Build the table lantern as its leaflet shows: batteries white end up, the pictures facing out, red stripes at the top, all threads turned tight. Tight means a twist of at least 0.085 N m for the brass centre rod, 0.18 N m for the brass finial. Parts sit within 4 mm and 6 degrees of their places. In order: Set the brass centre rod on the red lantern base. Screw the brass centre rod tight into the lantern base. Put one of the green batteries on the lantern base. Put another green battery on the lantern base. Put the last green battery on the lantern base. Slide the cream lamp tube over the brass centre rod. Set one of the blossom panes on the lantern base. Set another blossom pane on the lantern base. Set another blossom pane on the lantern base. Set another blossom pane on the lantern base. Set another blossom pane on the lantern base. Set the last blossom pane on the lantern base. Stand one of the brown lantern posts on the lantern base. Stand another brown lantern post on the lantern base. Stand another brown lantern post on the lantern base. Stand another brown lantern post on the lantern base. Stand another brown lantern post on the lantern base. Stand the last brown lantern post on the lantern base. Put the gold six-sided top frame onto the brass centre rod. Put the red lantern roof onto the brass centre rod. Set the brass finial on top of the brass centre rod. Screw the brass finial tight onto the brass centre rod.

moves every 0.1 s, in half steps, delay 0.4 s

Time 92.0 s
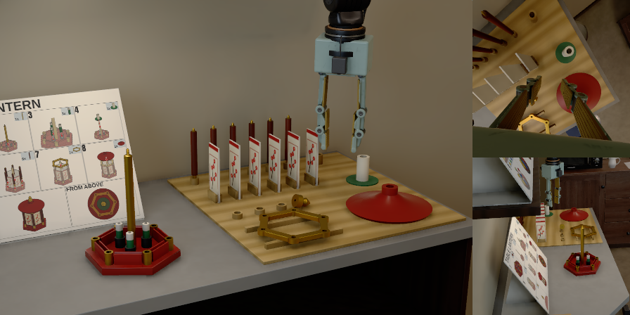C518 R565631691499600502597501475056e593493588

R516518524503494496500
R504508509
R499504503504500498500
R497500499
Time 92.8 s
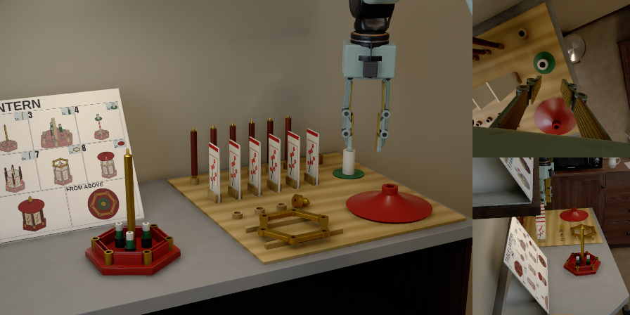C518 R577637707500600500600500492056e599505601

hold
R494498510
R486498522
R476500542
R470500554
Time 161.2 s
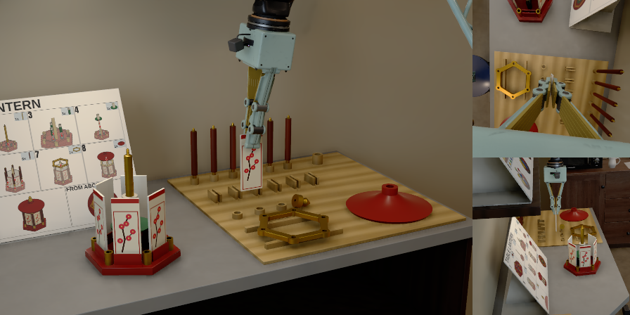C518 R503621656487599494447498585002e568487569

R416496407497404499500
R415494405497404499500
R417500413497412499500
R422512424498430501500
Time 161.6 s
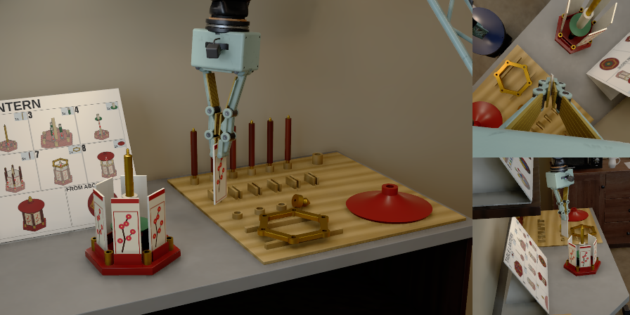C518 R486620637495599487405500531002e555488563

R437522441496452502500
R458524462496476502500
R477516484497492504500
hold
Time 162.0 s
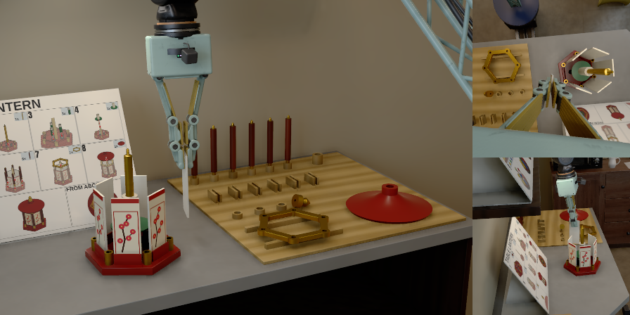C518 R469619618506599487406501466002e542491554

R500502500
hold
hold
hold
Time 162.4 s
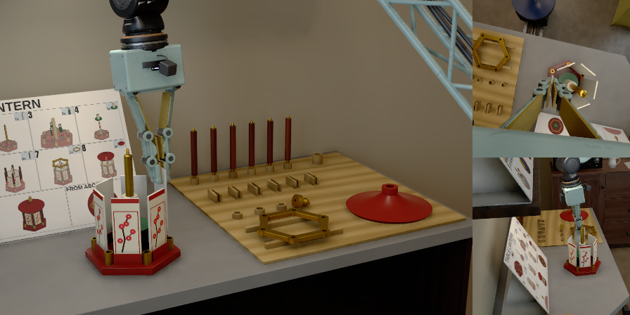C518 R461623611508599487413501450002e537493552

hold
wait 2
R500502500
R501504502
R501508502
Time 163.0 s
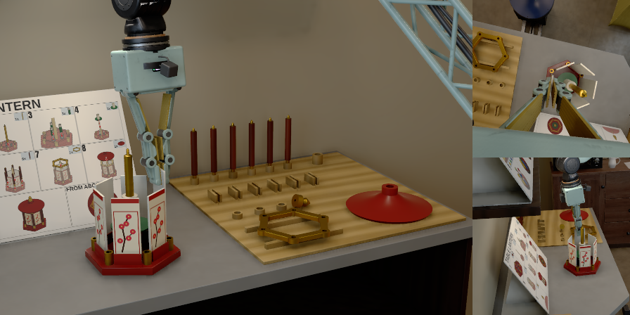C518 R461624611507599486413500451002e537493552

R500510500
R500512500
R500512500
R500512500
R502512499
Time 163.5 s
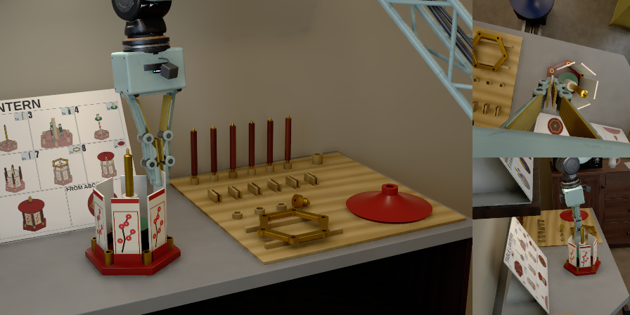C518 R461625611507599486413500451002e537494553

R502510499
R500510500
R500512500
R500512500
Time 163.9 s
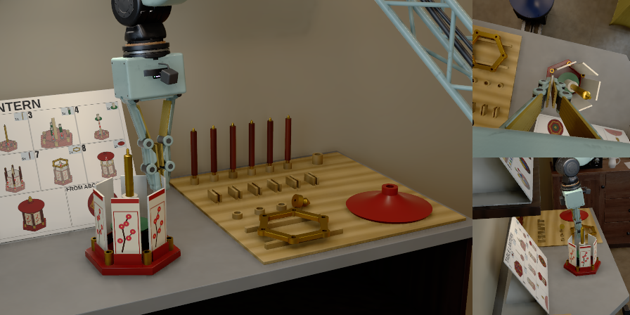C518 R461627611507599486413500451002e537494553

R500508500
R498504501
hold
hold
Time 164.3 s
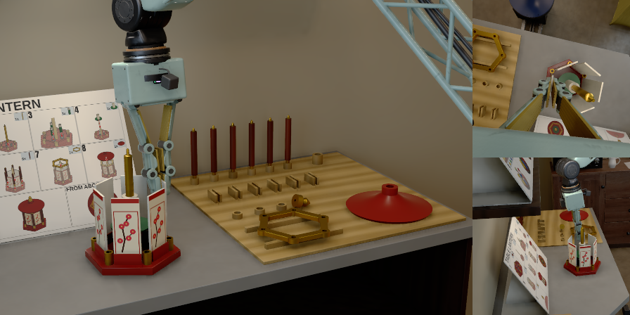C518 R461630611507599486413500451002e536495554

R500500500
hold
hold
hold
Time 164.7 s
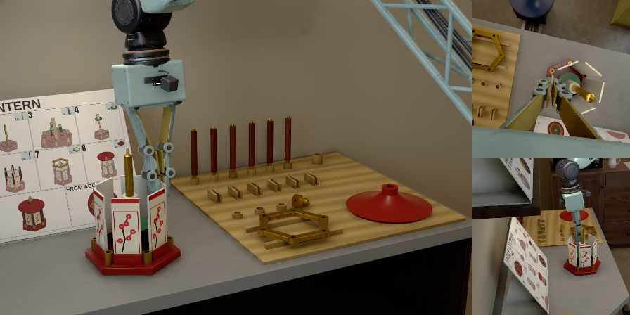C518 R461630611508599486413500451002e536495554

R500500500500500500530
hold
hold
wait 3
R500498500
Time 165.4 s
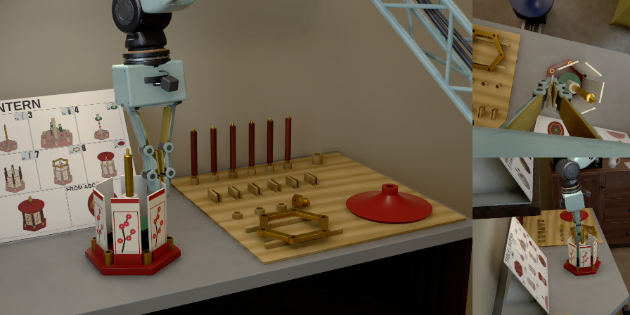C518 R461630611507599486413500451003e536495554

R500490500
R500478500
R500460500
R502448504502506499500
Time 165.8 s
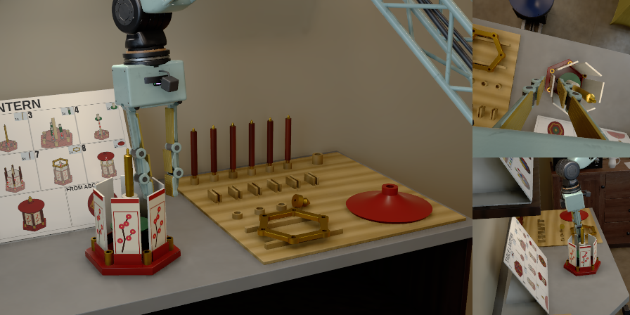C518 R461630611507599486413500451036e536495554

R503444516502526499500
R505456533502550499500
R508480549501574502500
R510502557501588502500
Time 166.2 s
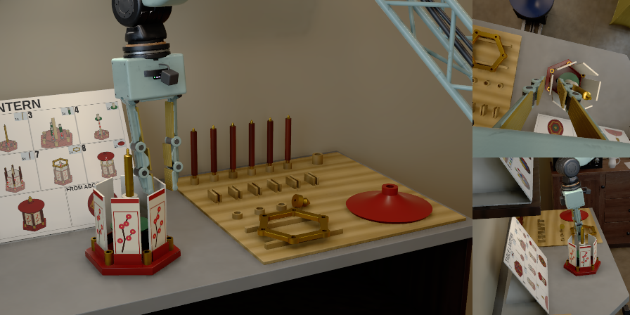C518 R461624611507599487413500451036e538493552

R510512564503592501500
R508514563504592500500
R509512560506592499500
R510512557506590499500
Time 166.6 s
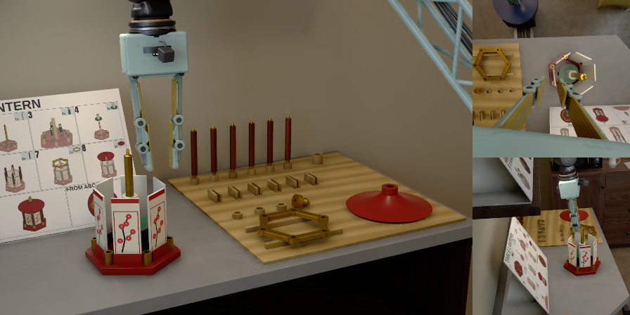C518 R462617617503599487402500482036e541491554

R510514557506586499500
R510514557504584498500
R509514556504584498500
R509514556505584496500
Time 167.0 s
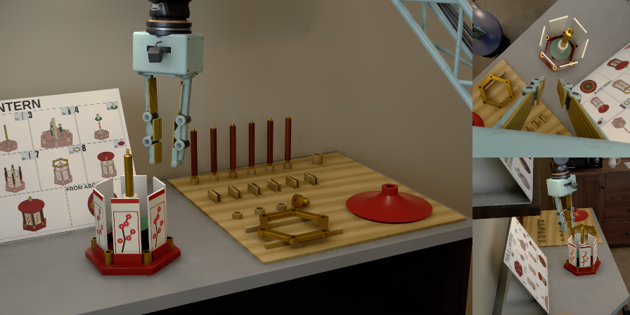C518 R464620632495599490416501554036e545493561

R509512556505586496500
R507512557503586496500
R510514557503584496500
R510514557503584496500
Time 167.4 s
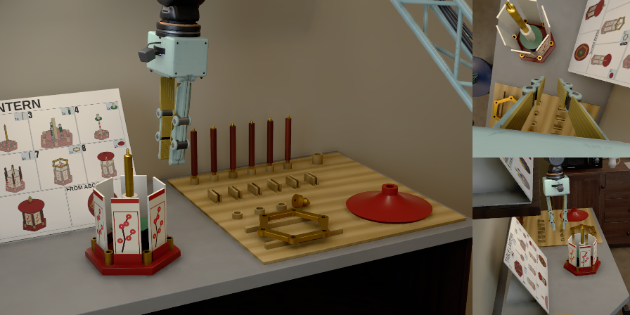C518 R466623643492600496463501593036e546496566

R509512556501584497500
R509512556501584497500
R509514556501584497500
R509514556501586497500
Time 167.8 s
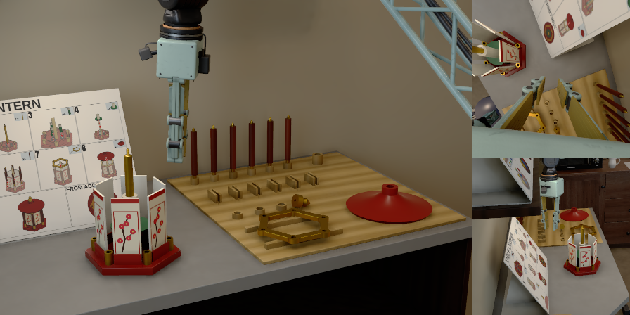C518 R468625655494600500524501597036e545502571

R510514557499588498500
R510514557497588499500
R509514562497586499500
R509516566499570498500
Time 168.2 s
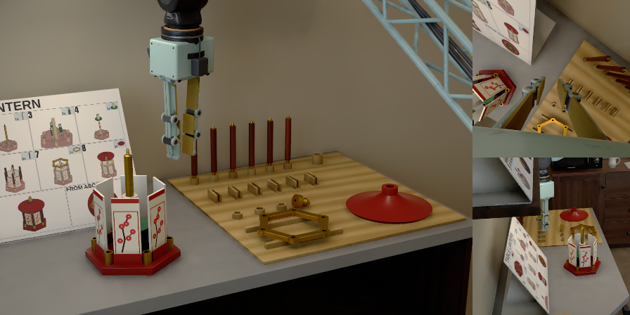C518 R470627667498600502576500565036e543510579

R508518569500550500500
R506516559501526502500
R505512542
R499506521503500501500
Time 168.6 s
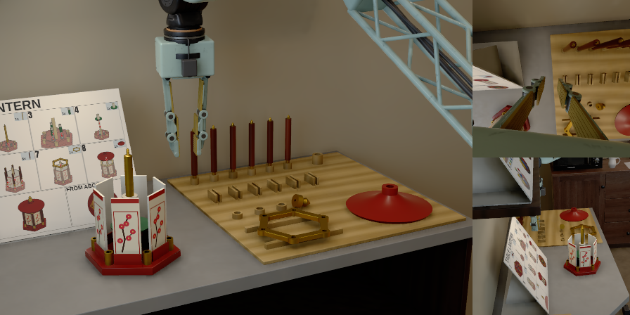C518 R472630679500600500600500509036e541522589

hold
hold
hold
R500500500
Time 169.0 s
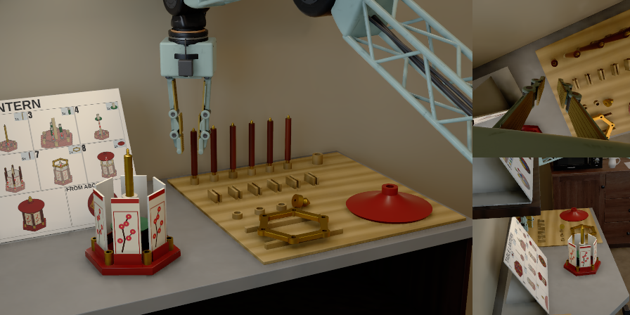C518 R473633690500600499600500492036e541532596

hold
hold
R502504508500500500492
R502506519
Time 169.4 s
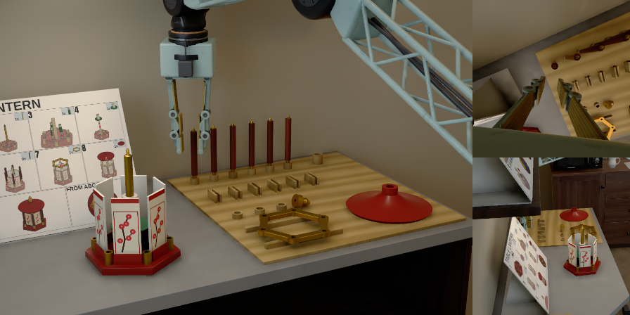C518 R473633690500600500600500492036e541532595

R505512533
R504512540
R505512538
R504508527
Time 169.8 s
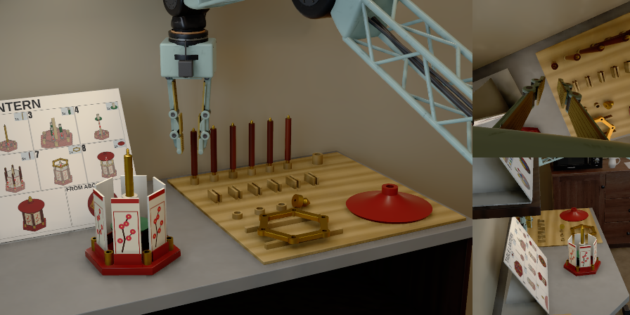C518 R473633691500600500600500492036e541533596

R502504513
hold
hold
hold
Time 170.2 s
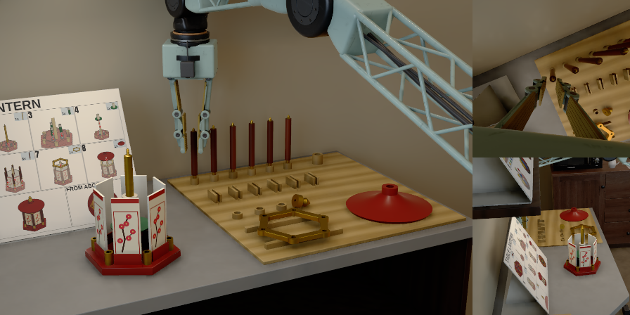C518 R474635698500600500600500492028e540542601

R500500500500500500472
hold
hold
hold
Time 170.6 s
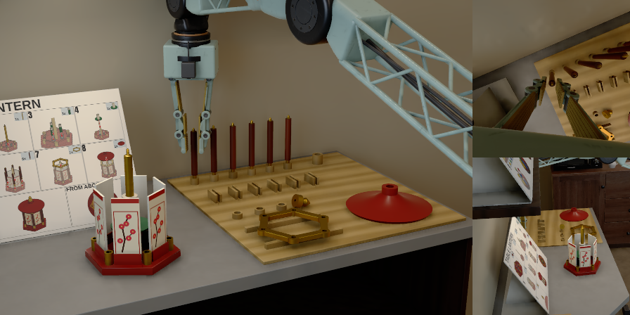C518 R474635700500600500600500492028e540544602

hold
hold
hold
hold
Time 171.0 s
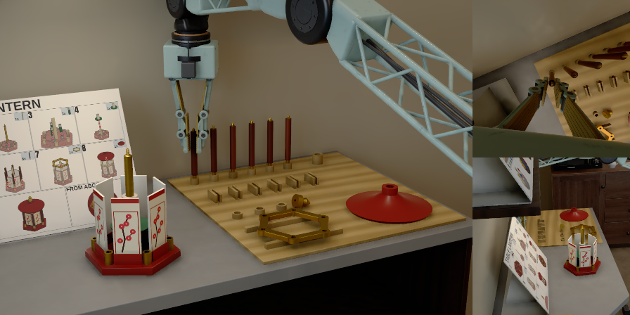C518 R474635700500600500600500492015e540544602

R500482500
R499466498500496500500
R496464478500472500500
R492478455500444500500
R490488436501424497500
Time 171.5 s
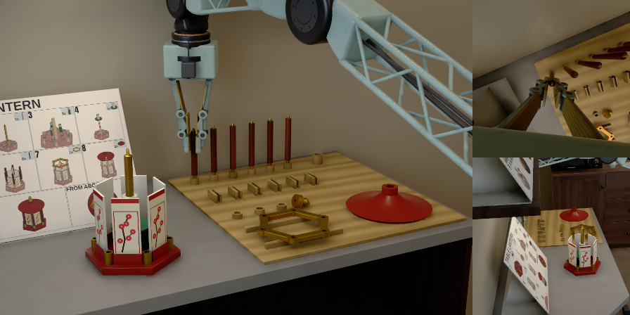C518 R474635700500600500600500492014e540544602

R489490430501414497500
R486494429499412498500
R484494430497412499500
R483494433497412499500
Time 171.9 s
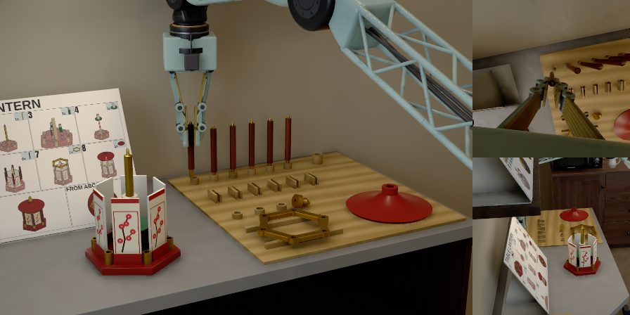C518 R472629692500600500596500527014e541533596

R481494432497410499500
R477494433498410501500
R474492435499410498500
R471492434497408499500
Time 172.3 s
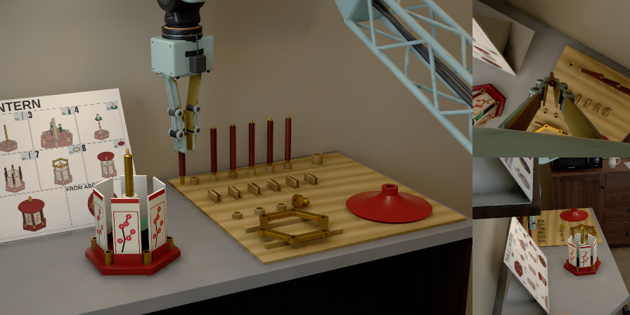C518 R469629677500600501561499579014e540519585

R467490436497406499500
R468492438497408499500
R466488437497408499500
R464490438500406500500
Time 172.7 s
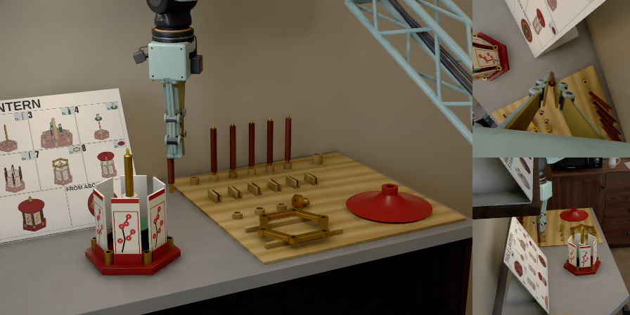C518 R465627665500600501508499600014e540513579

R464490438498406501500
R463490440498408501500
R459490442497408499500
R456492444499408498500
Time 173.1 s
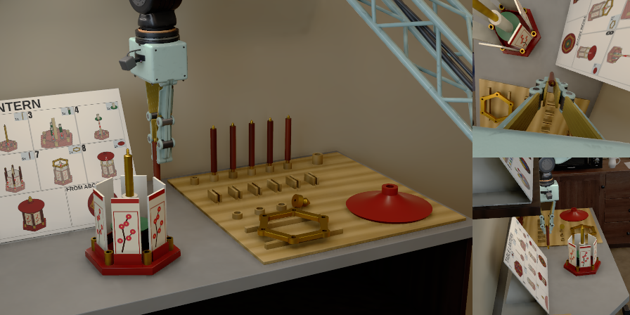C518 R457625650500600501436499577014e536506569

R446492448499406498500
R439492451498408501500
R441500450498416501500
R452510445498426501500
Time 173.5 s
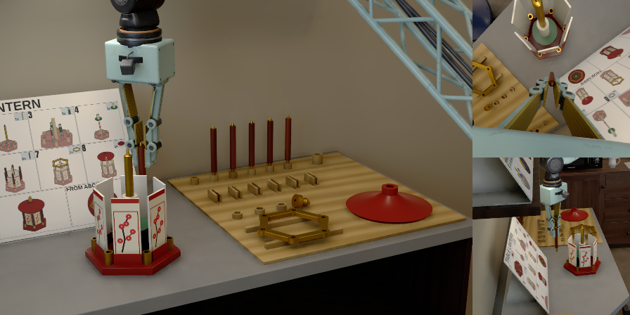C518 R449624638500600501402500520014e532504562

R474516450498450501500
R496516464499478503500
R506510480499496503500
hold
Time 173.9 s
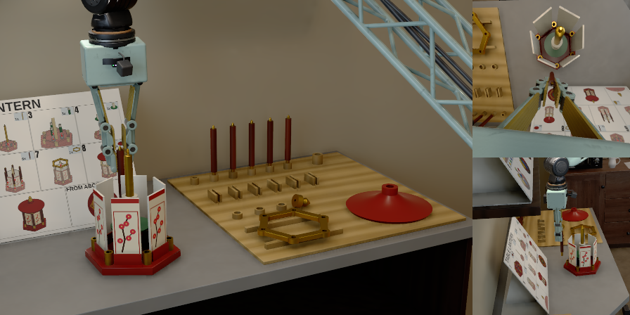C518 R437623627501600501408501460014e526506556

hold
R501498502
hold
hold
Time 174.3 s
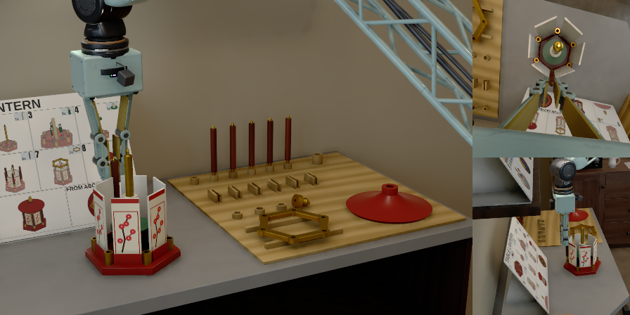C518 R437626622500600501413500451014e526503554

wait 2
R501500497
R501502497
R500506500
R500510500
R500512500
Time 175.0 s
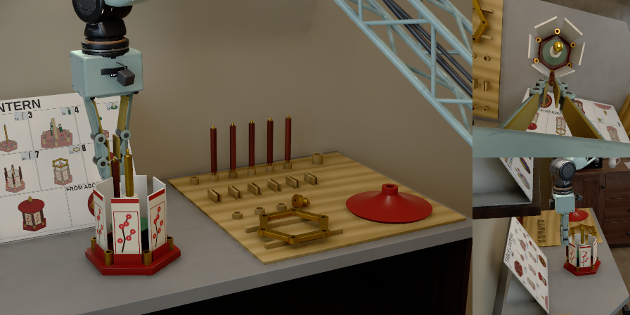C518 R437626622500600500413500451014e526503554

R500512500
R500512500
R500512500
R500512500
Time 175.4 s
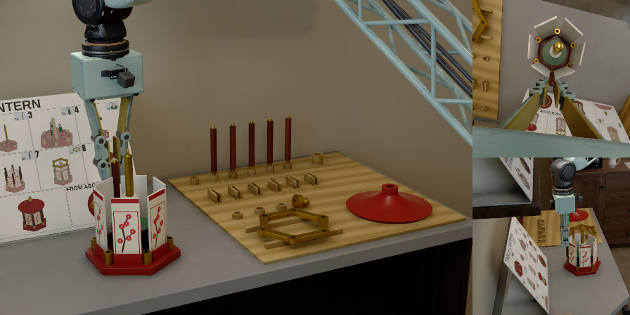C518 R437627622500600500413500451014e526504554

R500512500
R500514500
R500512500
R500510500
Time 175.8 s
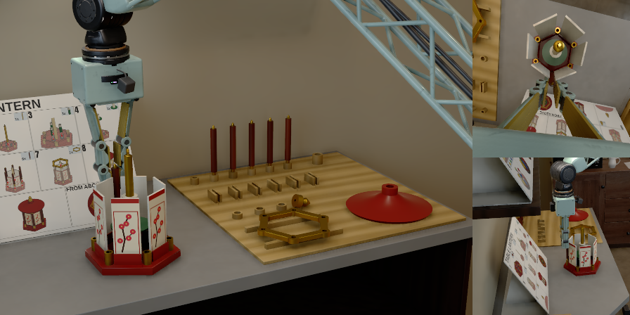C518 R437629622500600500413500451014e525504554

R500508500
hold
hold
R500502500500498500522
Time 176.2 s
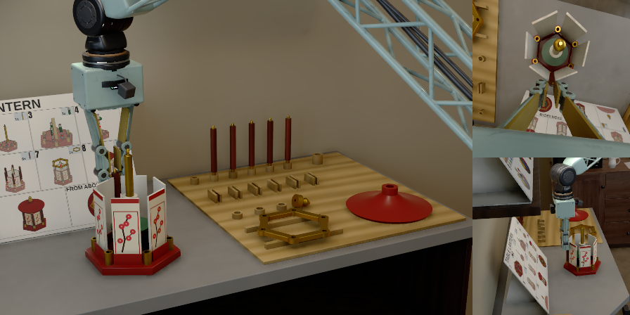C518 R437632622500600500413500451014e525505555

hold
R500502500500500500500
hold
hold
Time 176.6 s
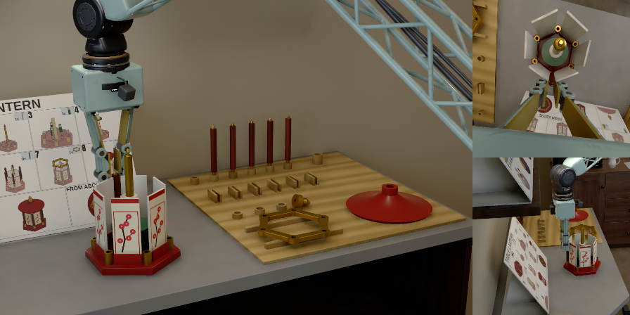C518 R437633622500600500413500451014e525506555

hold
R497498504
R489496519
R487492537500506500500
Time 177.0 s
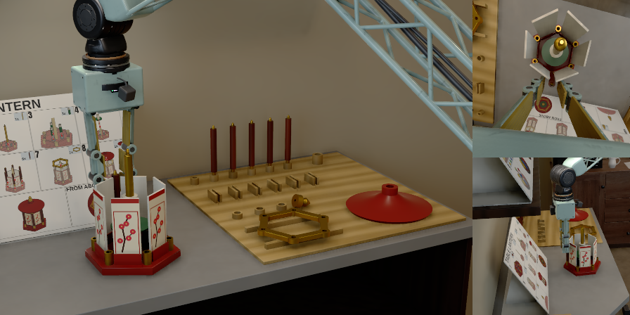C518 R437633622500600500413500451036e524506555

R498488552500534500500
R516484557500562500500
R532482558501582502500
R542482555501590502500
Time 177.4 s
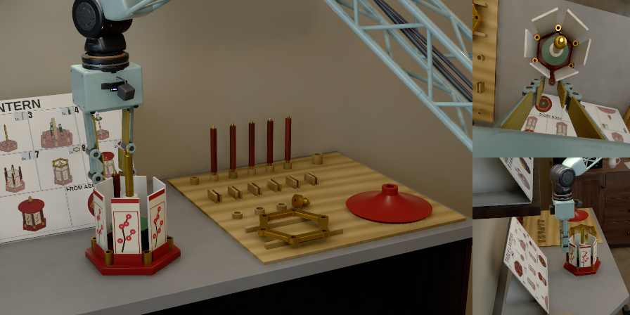C518 R436632624500600500413500451036e523508557

R544480550501592502500
R544484550500594500500
R544490550500594500500
R545494552502592499500
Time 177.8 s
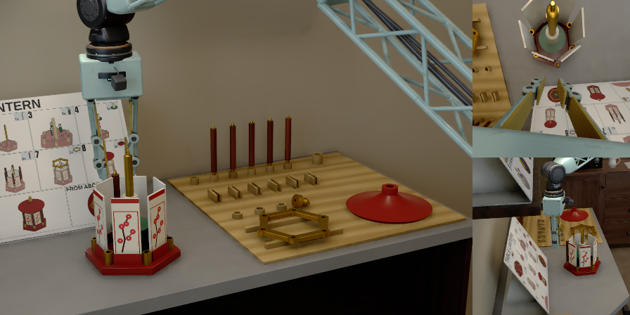C518 R440629636500600500400500495036e526510563

R545498552502592499500
R545500552499594498500
R545504552500594500500
R545506552502592499500
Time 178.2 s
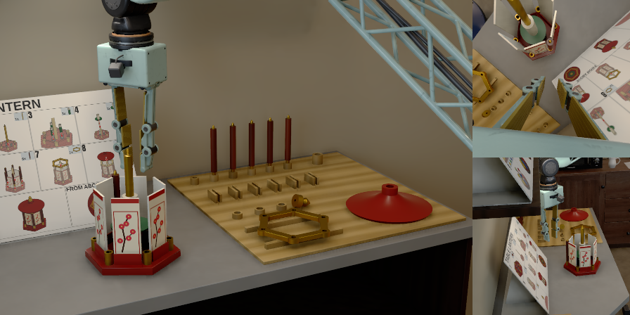C518 R449626646499600500420500560036e532510569

R544508550502592499500
R545508552502592499500
R545510552500592500500
R544508550500592500500
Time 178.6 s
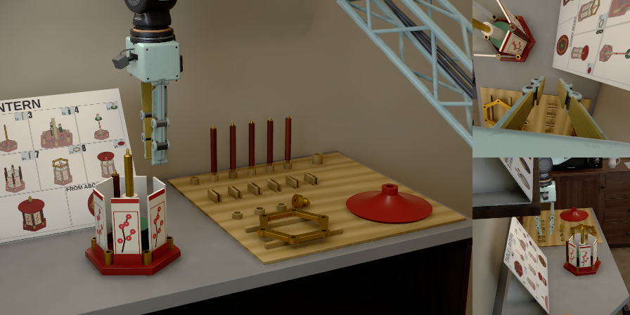C518 R457626656499600499467500594036e535511573

R545510552500594500500
R544508550502594499500
R545506552502594499500
R545506552502592499500
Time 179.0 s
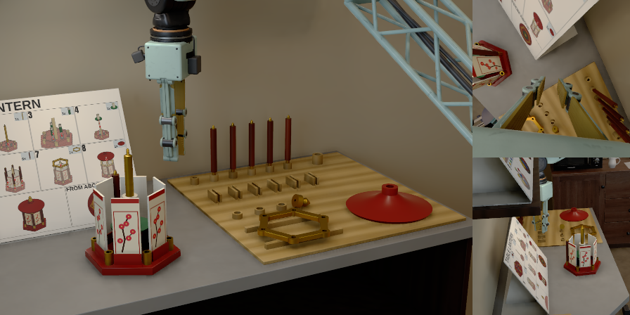C518 R467628668499600500541500591036e541514581

R544508559500588500500
R539512568500578500500
R533516573500562500500
R521514559502536499500
